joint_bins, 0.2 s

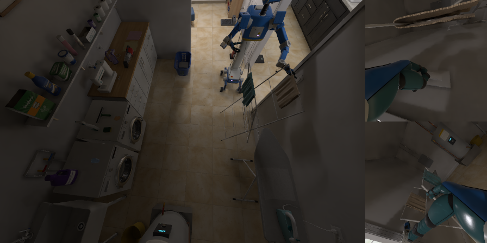R joints 13 31 25 117 86 -62 73, 554 -265 1300, 23 96 15, 96 -20 -21, 96, tips 15 -12 123, 21 106 124, 4 106 125. L joints 56 37 -44 58 -28 -65 46, 818 409 1145, 31 85 -43, -82 2 -56, 0, tips 33 -78 95, 28 -107 124, 5 -40 64. Torso joints 730. Base. Camera 2053 -739 2363, -38 -10 -92, -13 99 -5

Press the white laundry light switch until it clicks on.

128 128 128 128 128 128 128 255 128 128 128 128 128 128 128 128 128 133 126 128 110 126 141 133 0 128 128 128 128 128 128 128 128 128 128 128 128 128
